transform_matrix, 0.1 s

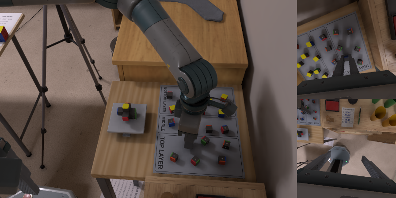R 422 -132 1196, 0 0 -100, 0 -100 0, 128. L 657 241 887, 0 0 -100, -13 -99 0, 17. Base. Camera 648 -197 1603, -14 62 -77, 98 17 -5
right matrix: 1.000 -0.001 -0.002 0.422 -0.001 -1.000 -0.001 -0.132 -0.002 0.001 -1.000 1.196; gripper: 0.128
left matrix: 0.992 -0.130 0.000 0.657 -0.130 -0.991 -0.004 0.241 0.000 0.004 -1.000 0.887; gripper: 0.017
base: 0.000 0.000 0.000

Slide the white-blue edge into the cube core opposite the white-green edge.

right matrix: 1.000 -0.001 -0.001 0.422 -0.001 -1.000 -0.001 -0.132 -0.001 0.001 -1.000 1.196
left matrix: 0.988 0.157 0.000 0.636 0.157 -0.988 -0.004 0.246 -0.001 0.004 -1.000 0.934; gripper: 0.009
